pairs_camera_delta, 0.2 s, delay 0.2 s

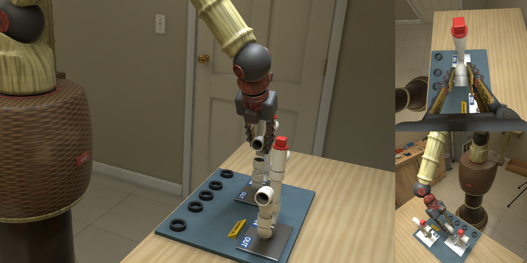R 168 28 1056, 18 64 75, 91 19 -38, 30. Camera 585, 4 -94 -35

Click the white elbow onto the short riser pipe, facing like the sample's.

position x=-2 y=+10 z=+3 rotation rx=-0.5 ry=+0.1 rz=-0.1 grip=-30
